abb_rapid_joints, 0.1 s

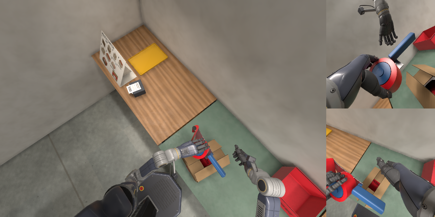R joints 15 89 -70 59 88 -81 51, 584 8 410, -42 43 -80, 90 9 -43, 0, tips 64 95 79, 24 81 104, 4 84 111, -13 78 106, -32 69 91. L joints 56 12 -52 127 30 -61 -22, 500 157 368, 60 -12 -79, -71 38 -60, 96, tips 16 9 123, 21 -110 122, 4 -105 125, -13 -98 122, -28 -100 105. Torso joints 702. Base. Camera 330 198 1266, 18 29 -94, 78 -63 -4
T_ROB_R: MoveAbsJ [15.5,89.1,-70.4,58.9,88.3,-81.4,51.4], vmax, fine, tool0;
T_ROB_R: g_MoveTo 0.0;
T_ROB_R: Set_thumb [64.3,95.3,79.3];
T_ROB_R: Set_index [23.5,80.5,104.4];
T_ROB_R: Set_middle [4.4,84.5,111.0];
T_ROB_R: Set_ring [-13.1,78.1,105.9];
T_ROB_R: Set_little [-32.1,68.8,91.2];
T_ROB_L: MoveAbsJ [55.9,11.8,-51.9,126.6,30.1,-60.6,-21.8], vmax, fine, tool0;
T_ROB_L: g_MoveTo 96.0;
T_ROB_L: Set_thumb [16.1,8.7,123.2];
T_ROB_L: Set_index [21.3,-110.3,122.2];
T_ROB_L: Set_middle [3.9,-104.7,125.0];
T_ROB_L: Set_ring [-12.9,-98.3,122.2];
T_ROB_L: Set_little [-28.0,-100.0,104.6];
Set_torso [702.3];
Set_base [0.0,0.0,0.0];

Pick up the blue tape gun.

T_ROB_R: MoveAbsJ [15.2,89.2,-70.5,58.5,88.2,-81.3,51.3], vmax, fine, tool0;
T_ROB_R: Set_thumb [64.3,95.3,79.4];
T_ROB_R: Set_index [23.5,80.4,104.4];
T_ROB_R: Set_middle [4.4,85.1,111.6];
T_ROB_R: Set_ring [-13.1,78.0,105.8];
T_ROB_R: Set_little [-32.1,68.7,91.2];
T_ROB_L: MoveAbsJ [56.1,12.0,-51.7,126.5,30.5,-60.5,-21.8], vmax, fine, tool0;
T_ROB_L: g_MoveTo 86.3;
T_ROB_L: Set_thumb [12.6,-22.4,123.9];
T_ROB_L: Set_index [16.7,-77.1,127.9];
T_ROB_L: Set_middle [5.9,-86.5,124.8];
T_ROB_L: Set_ring [-10.8,-91.2,122.8];
T_ROB_L: Set_little [-27.9,-99.9,104.6];
Set_base [-12.0,-40.7,2.1];
